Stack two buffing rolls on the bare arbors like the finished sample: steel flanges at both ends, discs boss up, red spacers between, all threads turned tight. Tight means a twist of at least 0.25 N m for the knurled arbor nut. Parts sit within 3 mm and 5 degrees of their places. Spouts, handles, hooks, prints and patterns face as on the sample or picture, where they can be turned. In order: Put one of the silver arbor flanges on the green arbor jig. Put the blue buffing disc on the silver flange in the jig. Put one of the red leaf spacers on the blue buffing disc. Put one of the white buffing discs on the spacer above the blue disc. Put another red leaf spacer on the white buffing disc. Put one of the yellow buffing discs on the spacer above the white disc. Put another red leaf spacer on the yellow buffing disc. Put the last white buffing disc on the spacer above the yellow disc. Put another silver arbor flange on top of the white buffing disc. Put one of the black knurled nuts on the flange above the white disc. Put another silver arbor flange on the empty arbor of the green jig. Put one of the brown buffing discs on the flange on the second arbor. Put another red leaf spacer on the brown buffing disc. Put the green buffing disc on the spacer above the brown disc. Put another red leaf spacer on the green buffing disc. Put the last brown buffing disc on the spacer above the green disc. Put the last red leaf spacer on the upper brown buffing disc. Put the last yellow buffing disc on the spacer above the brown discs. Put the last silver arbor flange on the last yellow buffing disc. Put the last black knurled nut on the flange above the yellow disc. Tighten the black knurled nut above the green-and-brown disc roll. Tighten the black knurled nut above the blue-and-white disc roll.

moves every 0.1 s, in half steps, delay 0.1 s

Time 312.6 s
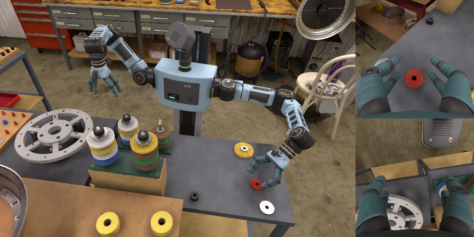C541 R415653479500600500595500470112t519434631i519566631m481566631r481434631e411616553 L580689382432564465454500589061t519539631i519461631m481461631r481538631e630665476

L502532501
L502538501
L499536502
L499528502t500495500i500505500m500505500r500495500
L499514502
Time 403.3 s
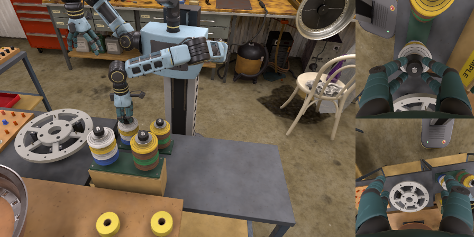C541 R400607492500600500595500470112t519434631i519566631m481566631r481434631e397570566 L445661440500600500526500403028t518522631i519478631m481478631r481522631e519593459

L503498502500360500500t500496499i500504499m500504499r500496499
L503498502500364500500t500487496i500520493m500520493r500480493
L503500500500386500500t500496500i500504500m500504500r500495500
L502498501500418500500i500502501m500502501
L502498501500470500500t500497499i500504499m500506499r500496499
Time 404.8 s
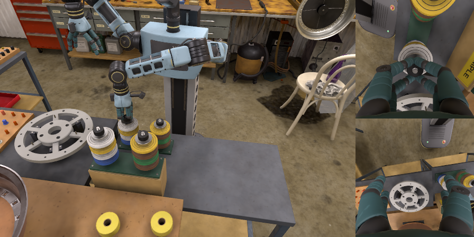C541 R400607492500600500595500470112t519434631i519566631m481566631r481434631e397570566 L445661440500600500485500401000t520504626i519493628m481495627r481507628e520596457

L503496500500640500500
L501496498500640500500t498482489i500535474m500532476r500466474
L501496498499642502500
L501496498499640502500i500534475m500531477r500466475
L501496498499640502500t498483490i500533476m500530477r500467476
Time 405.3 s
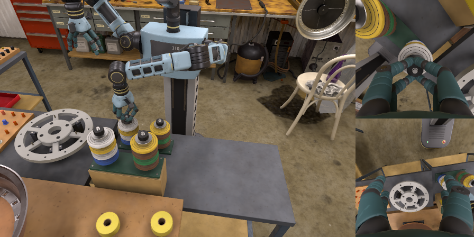C541 R400607492500600500595500470112t519434631i519566631m481566631r481434631e397570566 L446661440500600501407501463000t520504626i519493628m481495627r481507628e520600455

L500496500499640502500t498484491i500532478m500529479r500468478
L500496500499640502500t498485491i500531479m500528480r500469479e501510496
L500498500500642500500t498486492i500529480m500526482r500471480
L500498500500640500500t498487493i500528482m500524484r500472482
L500498500500642500500t498488494i500526485m500523486r500474484
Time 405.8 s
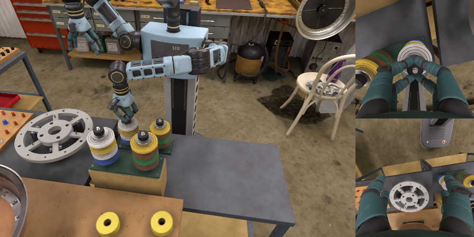C541 R400607492500600500595500470112t519434631i519566631m481566631r481434631e396570566 L446661440501600500421500561000t520505627i519493628m481495628r481507629e521603454

L500498500500640500500t498489495i500524486m500521487r500475486
L499498502500640500500t498490495i500523487m500520488r500476487
L500498503500640500500t498490495i500521488m500519489r500478487
L500498503502642501500t498492496i500519490m500516491r500480489
L500498503502642501500t498493497i500517492m500514493r500482491
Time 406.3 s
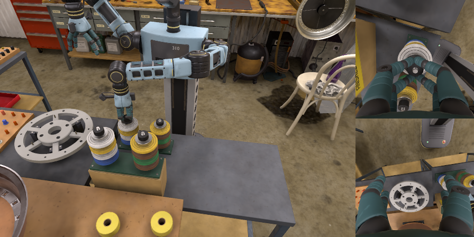C541 R400607492500600500595500470112t519434631i519566631m481566631r481434631e396570566 L446661439501600500502500600000t520505628i519492629m481494628r481508629e521606453

L500498503502640501500t498494498i500515493m500513494r500484492
L500500503500636500500t499495498i500515493m500512494r500485493e497506500
L502500504500614500500t499499500i500508496m500506497r500491496
L503500502500586500500t499508502i500496500m500494501r500503500
L503500502500550500500t499515502i500488501m500486502r500512501
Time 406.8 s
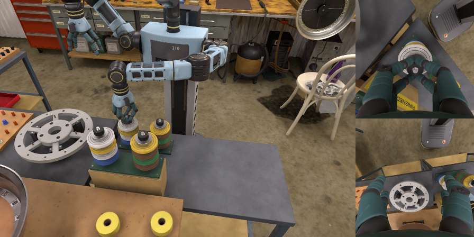C541 R400607492500600500595500470112t519434631i519566631m481566631r481434631e396570566 L445661440500600500588500547000t520507629i519492630m481494629r481509630e521608452

L503500502500524500500t499516502i500486501m500484502r500513501
Lt499514502i500486502m500483503r500514502
Lt499506501i500492501m500489501r500507501
Lt499500500i500498500m500497500r500502500
L502498501500496500500i500501500m500501500
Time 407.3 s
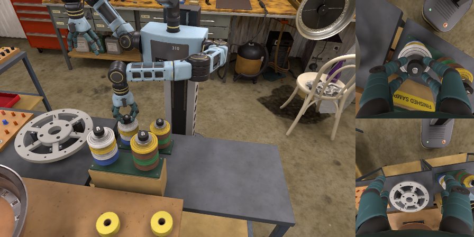C541 R400607492500600500595500470112t519434631i519566631m481566631r481434631e396570566 L445661440500600500595500532031t519524631i519477631m481477631r481522631e521608452

L502498501500480500500
L502498501500456500500
L503498502500420500500m500501500
L503498502499390502500
L503498502499370502500
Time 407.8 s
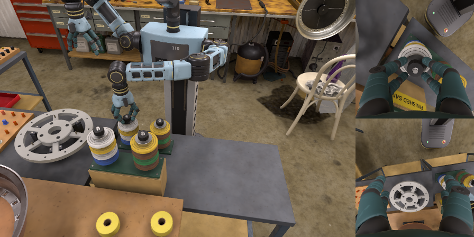C541 R400607492500600500595500470112t519434631i519566631m481566631r481434631e397570566 L445661440500600500581500559028t519522631i519478631m481478631r481522631e521607452

L503500500500362500500
L503500500500360500500
L502500501500358500500e495486506
L503498502500358500500
L503498502500360500500
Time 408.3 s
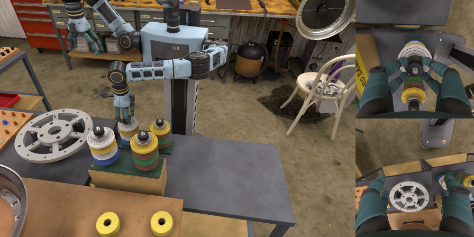C541 R400607492500600500595500470112t519434631i519566631m481566631r481434631e397570566 L445661440500600500503500600028t519522631i519478631m481478631r481522631e521606453

L503498502500360500500
L502498501497360500500
L502498501497360500500
L503500502500360500500
L503498502500360500500e499482509
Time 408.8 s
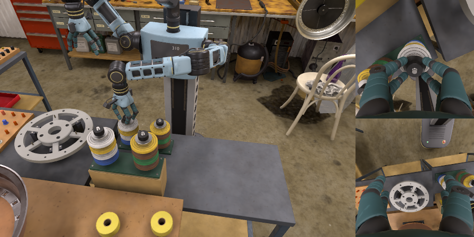C541 R400607492500600500595500470112t519434631i519566631m481566631r481434631e397570566 L445661440500600500410500544028t519522631i519478631m481478631r481522631e521602454

L504498501500360500500
L503498500500360500500
L502498501500360500500
L502500501500360500500
L503500502500360500500
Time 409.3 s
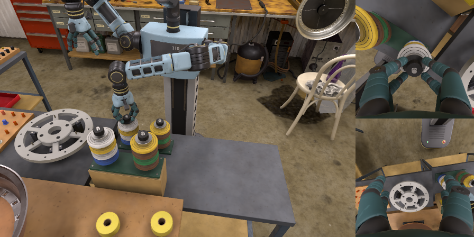C541 R400607492500600500595500470112t519434631i519566631m481566631r481434631e397570566 L445661440500600500416500445028t519522631i519478631m481478631r481522631e520599456

L503498502500360500500
L503498502500358500500
L502498501498358499500e493478517
L502500501500360500500
L502498501500360500500
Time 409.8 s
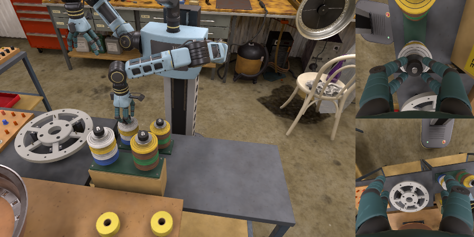C541 R400607492500600500595500470112t519434631i519566631m481566631r481434631e397570566 L445661440500600500505500400028t519522631i519478631m481478631r481522631e519595458

L503498502500360500500t500495500i500506500m500506500r500494500
L504498501500360500500i500504499m500505499r500496499
L504498501500364500500t500487496i500520493m500521492r500480493
L503498500499386502500t500496500i500504500m500505500r500496500
L502498501500418500500t500497501i500502501m500503501r500498501
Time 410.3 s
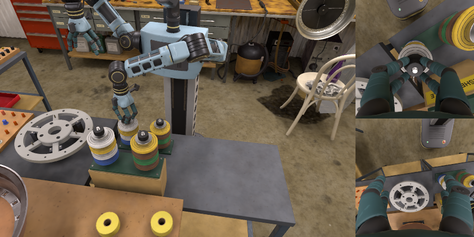C541 R400607492500600500595500470112t519434631i519566631m481566631r481434631e397570566 L445661440500600500583500444016t519516630i519484630m481485630r481516630e518591460

L502498501500470500500t500496499i500505499m500505499r500496499
L502500501500520500500t500483491i500524487m500524486r500477487
L502502501500574500500t500471482i500539471m500540470r500461471
L502500501500610500500t500472482i500539469m500538469r500461470
L504496501500632500500t499476485i500536471m500534472r500464472
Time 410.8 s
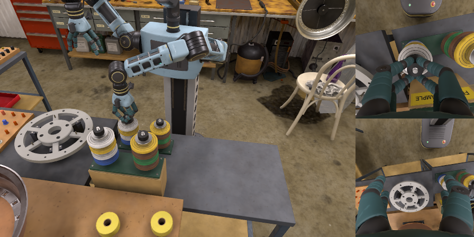C541 R400607492500600500595500470112t519434631i519566631m481566631r481434631e397570566 L445662440500600500592500460000t519509627i519492628m481494627r481508628e517591461

L504496501500638500500t498479487m500532474
L504496501500640500500t498480488i500535473m500531475r500466474e505516489
L503496500500640500500t498481489i500534474m500530476r500467475
L503496500500640500500t498482490i500533476m500529478r500468477
L503496500500640500500t498483490i500532477m500528479r500469478
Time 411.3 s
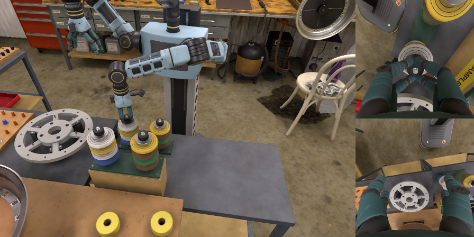C541 R400607492500600500595500470112t519434631i519566631m481566631r481434631e397570566 L445662440500600500506500400000t521505627i519492628m481496627r481507628e519596457

L503496500500640500500t498484491i500531479m500527481r500471480
L501498498500640500500t498486492i500529481m500525483r500472482
L501498498499640502500t498487493i500527483m500524485r500474484
L501498498499642502500t498488494i500526485m500522486r500476486
L501498498499642502500t498489495i500525486m500521487r500477487
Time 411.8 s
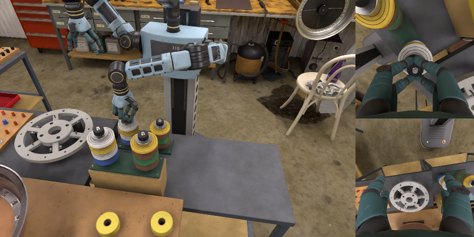C541 R400607492500600500595500470112t519434631i519566631m481566631r481434631e397570566 L446662440501600500423501436000t521505627i519492629m481495628r481507628e520599455

L501498498500640500500t498490495i500523487m500520488r500479488
L501498498500640500500t498491496i500521489m500517490r500481490e501512496
L500498500500640500500t498493497i500519491m500515492r500483492
L500498500500640500500t498494497i500516492m500513493r500485493
L500500500500640500500t498495498i500515493m500511494r500487494
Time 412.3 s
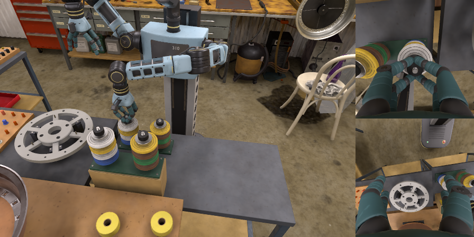C541 R400607492500600500595500470112t519434631i519566631m481566631r481434631e396570566 L446661440501600500406501534000t521505628i519491629m481495628r481508629e521602454

L500500500502640501500t498496499i500513495m500509496r500489495
L500500500502642501500t498498499i500511496m500508497r500491496
L499500502500642500500t498498500i500509497m500506498r500492497
L499500502500642500500t498499500i500507497m500504498r500494498
L500500503500640500500t498500500i500505498m500502499r500496498
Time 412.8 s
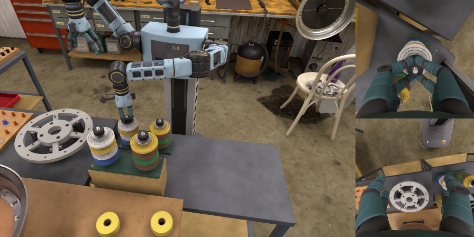C541 R400607492500600500595500470112t519434631i519566631m481566631r481434631e396570566 L446661439500600500492500600000t520507629i519491630m481494629r481508630e521606453

L500500503500640500500t498501500i500503499m500501500r500497499
L500502503500640500500i500502499m500499500r500498499e498506499
L500502503500636500500t499501501i500502500r500499500
L502500504500616500500t499504501i500498500m500496501r500502500
L502500504500586500500t499510502i500492501m500490502r500508501
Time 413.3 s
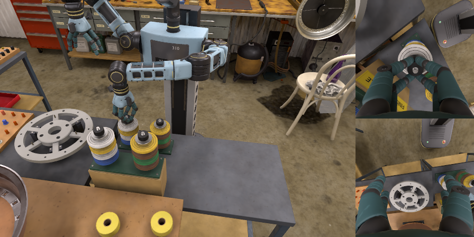C541 R400607492500600500595500470112t519434631i519566631m481566631r481434631e396570566 L445661439500600500581501559001t520508629i519491630m481493629r481509630e521608452

L502502504501550498500t499513502i500488501m500486502r500512501
L502500504501524498500t499512501i500488500m500485501r500512501
Lt499509500i500491500m500487500r500509500
L502498501t499503500i500496500m500495500r500504500
Li500499500m500499500r500501500
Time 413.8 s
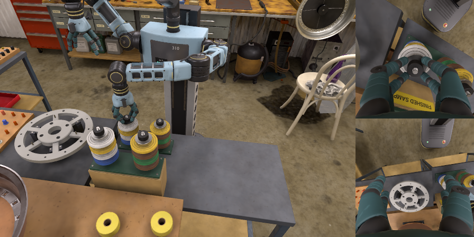C541 R400607492500600500595500470112t519434631i519566631m481566631r481434631e396570566 L445662440500600500595500532028t519522631i519478631m481478631r481522631e521608452

hold
L503500502499496502500t500499500i500501500
L503500502499480502500
L504498501499456502500
L503498500500422500500
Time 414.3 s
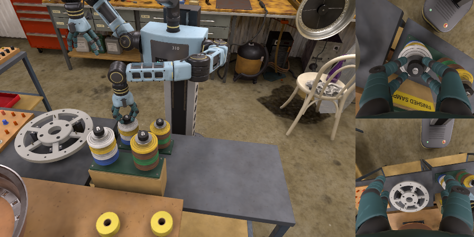C541 R400607492500600500595500470112t519434631i519566631m481566631r481434631e396570566 L445662440500600500593500538028t519522631i519478631m481478631r481522631e521608452

L502498501500396500500
L502498501500378500500
L503498502500372500500
L504498501500370500500
L503500502500370500500
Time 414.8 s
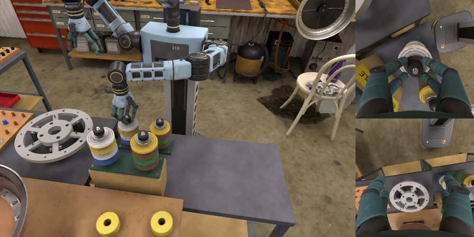C541 R400607492500600500595500470112t519434631i519566631m481566631r481434631e396570566 L445662440500600500547500588027t519522631i519478631m481478631r481522631e521607452

L502500501499370502500e496486505
L502498501499370502500
L502498501500370500500
L503498502500370500500t500494500i500506500m500505500r500494500
L503500502500370500500t500496499i500504499m500504499r500496499
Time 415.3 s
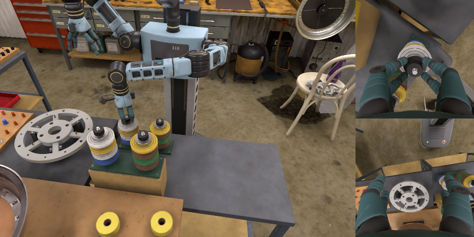C541 R400607492500600500595500470112t519434631i519566631m481566631r481434631e396570566 L445662440500600500454500589027t519522631i519478631m481478631r481522631e521604453

L504498501500374500500t500487495i500520493m500520493r500480493
L504498501500392500500t500495500i500504500m500504500r500496500
L502498501500420500500i500502501m500502501r500498501
L502498501498470499500t500506502i500499503m500494502r500506502
L502500501500520500500t500493497i500512495m500513495r500488495
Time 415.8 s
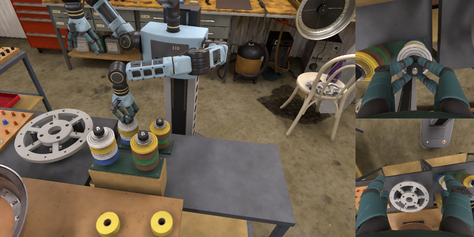C541 R400607492500600500595500470112t519434631i519566631m481566631r481434631e396570566 L446662440500600500403500524009t519513630i519488629m481486630r481513630e521603454

L503500500500570500500t500480490i500530483m500531483r500470483
L502500501500604500500t500469481i500541467m500543468r500457468e503506500
L502498501499624502500t500475484i500537469m500538470r500461470
L500498500499630502500t499480487i500535472m500535473r500463472
L500496500500632500500t498483490i500532475m500532477r500466475
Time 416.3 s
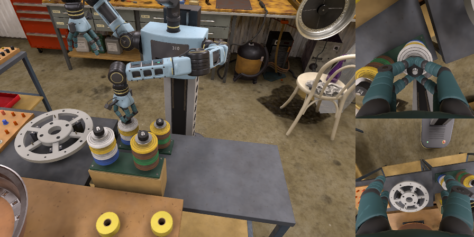C541 R400607492500600500595500470112t519434631i519566631m481566631r481434631e396570566 L446662440501600500423501564000t520504626i519494628m481493628r481508628e521604454

L500496500500632500500t498485492i500530478m500529479r500468478
L500496503500632500500t498486492i500529480m500528481r500470480
L502496501502632501500t498487493i500527482m500526483r500471482
L502496501502632501500t498489494i500525484m500524485r500473484
L502498501502632501500t498490495i500523486m500522487r500475486
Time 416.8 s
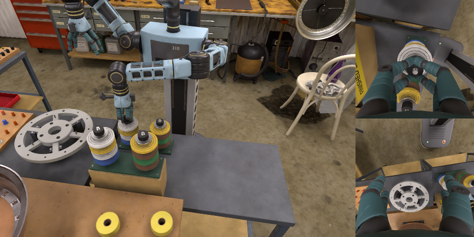C541 R400607492500600500595500470112t519434631i519566631m481566631r481434631e396570566 L445662439501600500519500598000t520504627i519494629m481493628r481509629e521607452

L502498501500630500500t498491496i500522488m500520489r500476487
L502498501500626500500t499491496i500520488m500519489r500477488
L502498501500608500500t499497499i500513493m500512494r500485493
L503498502502582501500t499508502i500497499m500497500r500500499
L503498502500548500500t499516503i500486502m500487502r500511501
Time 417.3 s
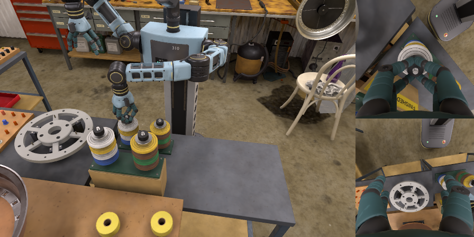C541 R400607492500600500595500470112t519434631i519566631m481566631r481434631e396570566 L445662440500600500589500547000t521505628i519493629m481493629r481510630e521609452

L503498502500522500500t499517503i500484502m500485502r500513501
L502498501t499515503i500484502m500484503r500514502
Lt499507501i500490501m500489501r500507501
Lt499501500i500497500m500497500r500502500
L503500502499496502500t499498500i500501500m500501500r500499500
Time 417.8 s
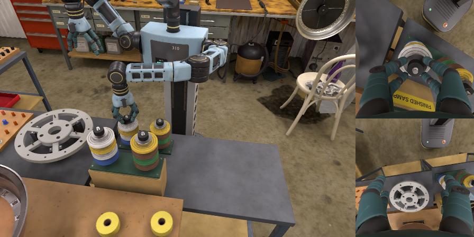C541 R400607492500600500595500470112t519434631i519566631m481566631r481434631e396570566 L445662440500600500594500533032t519524631i519476631m481476631r481523631e521609452

L503498502499480502500
L504498501500458500500i500502500e500492503
L503498500500422500500
L502500501500392500500
L502498501500372500500
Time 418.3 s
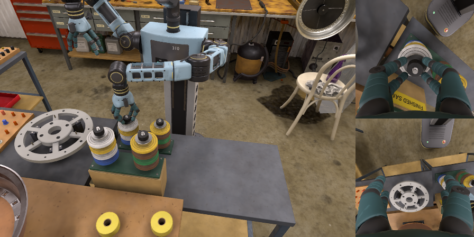C541 R400607492500600500595500470112t519434631i519566631m481566631r481434631e397570566 L445662439500600500581500559028t518522631i519478631m481478631r481522631e521608452

L503498502499366502500
L503498502499364502500
L503500502499362502500
L502498501500362500500
L503498500500362500500e495484506
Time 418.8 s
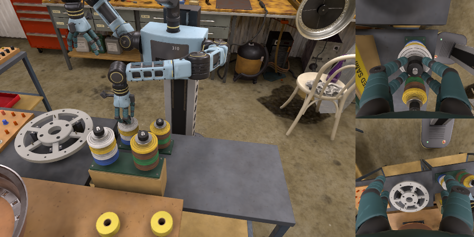C541 R400607492500600500595500470112t519434631i519566631m481566631r481434631e397570566 L445662440500600500505500600028t518522631i519478631m481478631r481522631e521606453

L502498501500364500500
L503498502499364502500
L503500502499364502500
L504500501500364500500
L502500501500364500500
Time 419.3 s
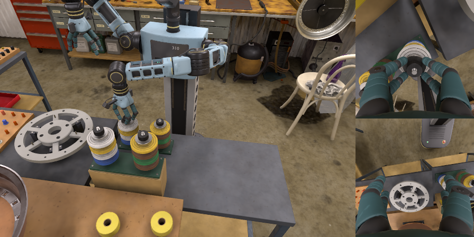C541 R400607492500600500595500470112t519434631i519566631m481566631r481434631e397570566 L445662440500600500418500557028t518522631i519478631m481478631r481522631e521603454

L502498501500364500500
L502498501500362500500
L503498502500362500500e496482509
L503498502500362500500
L503498502500364500500
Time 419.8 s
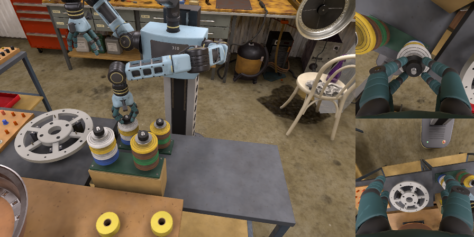C541 R400607492500600500595500470112t519434631i519566631m481566631r481434631e397570566 L445662440500600500413500451028t518522631i519478631m481478631r481522631e520599455

L503498502500364500500
L503498500500364500500t500493500i500506500m500506500r500494500
L502498501500364500500t500495499i500505499m500505499r500495499
L503500500498368499500t500486495i500520493m500520493r500480493
L503500502500388500500t500494500i500505500m500505500r500495500
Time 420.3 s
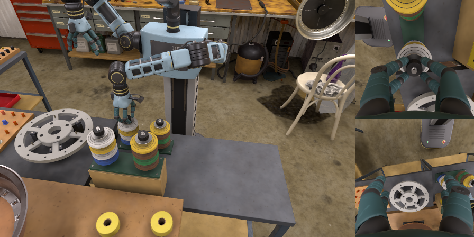C541 R400607492500600500595500470112t519434631i519566631m481566631r481434631e397570566 L445662440500600500494500400019t518517631i519482631m481482631r481518631e519596457

L504498501500418500500t500497501i500497501
L503498500500470500500t500497500i500505499m500505499r500497500
L502500501500520500500t500485492i500524487m500524487r500478488
L502500501500570500500t500475483i500539472m500539471r500464473
L502498501500602500500t500473482i500540469m500539469r500464471
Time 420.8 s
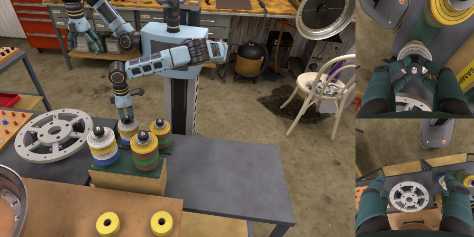C541 R400607492500600500595500470112t519434631i519566631m481566631r481434631e397570566 L445662439500600500528500404008t519512630i519488629m481491629r481508628e519596457

L503496502500620500500m500530476r500467474e502512494
L503496502499626502500t499476485m500529478
L503496502499626502500i500538471
L504496501500628500500
L504496501500628500500
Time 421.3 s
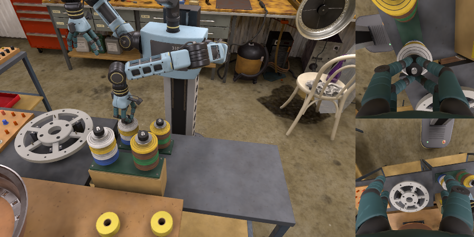C541 R400607492500600500595500470112t519434631i519566631m481566631r481434631e397570566 L445662440500600500444500417005t519510628i519489629m481495627r481507628e520599456

L503496500500628500500
L503496500502626501500
L504496498502626501500
L504496498500628503500
L504496498499628502500r500468476
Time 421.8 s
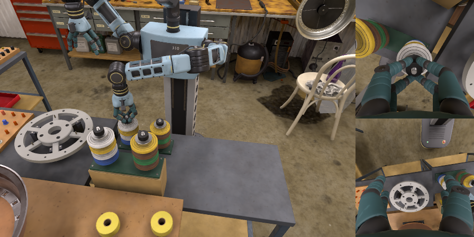C541 R400607492500600500595500470112t519434631i519566631m481566631r481434631e397570566 L445662440501600500401501487005t519510628i519489629m481495627r481506627e520602454

L502496497499628502500e500506497
L502496497500624500500i500539469
L502496497500608500500
L501496496500588500500
L501496496500574500500
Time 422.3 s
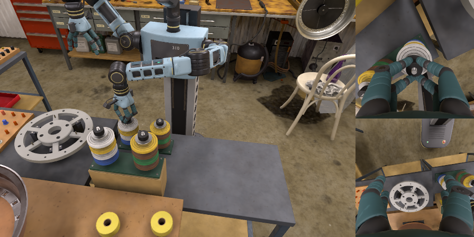C541 R400607492500600500595500470112t519434631i519566631m481566631r481434631e397570566 L446662440500600500434500575005t519510628i519489629m481496627r481507628e521604453

L500496497500570500500t499476484m501527479
L500496497502568501500
L500496497502564501500
L500496497500546500500
Li501539468m501526480r500466473
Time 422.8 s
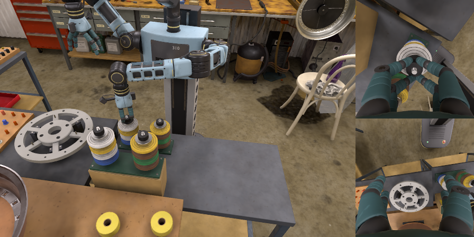C541 R400607492500600500595500470112t519434631i519566631m481566631r481434631e396570566 L446662440500600500474500596005t520510628i519489629m481497627r481507628e521606453

Lt498477485i501539468m500529475
hold
hold
L498496499500518500500
L498496499500534500500
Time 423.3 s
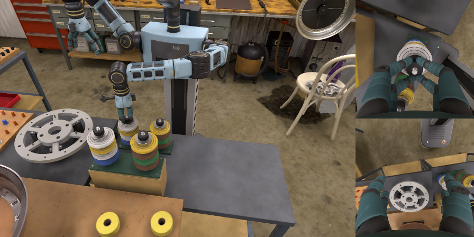C541 R400607492500600500595500470112t519434631i519566631m481566631r481434631e396570566 L446662440500600500484500599005t520510628i519489629m481497626r481507628e521606453

L498496499500548500500
L498496499500548500500i501539468m500528476
L497496500500536500500i501539468
Li501539468
L497496500i502539468
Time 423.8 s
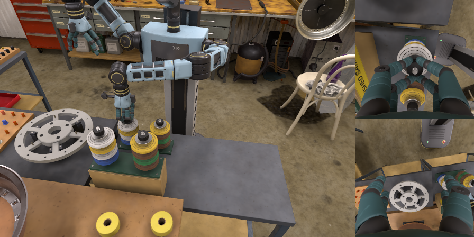C541 R400607492500600500595500470112t519434631i519566631m481566631r481434631e396570566 L446662440500600500512500599005t520510628i519489629m481498626r481507628e521607452

Li502539468
Li502539468
L497496500500504500500i502539468
L497496500500518500500i502539468
L497496500500534500500i502539468
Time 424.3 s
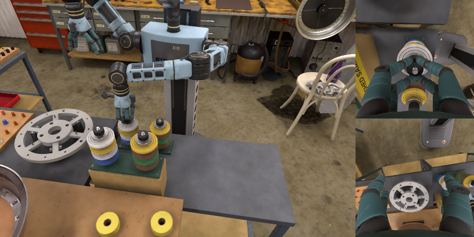C541 R400607492500600500595500470112t519434631i519566631m481566631r481434631e396570566 L446662440500600500516500599005t520510628i519489629m481498626r481507628e521607452

L497496500500546500500i502539468
L497494500502550501500i502539468
L499494502502536501500i502539468r500466472
Lt497477486i503539468
L498494503499508502500i503539468m500527477
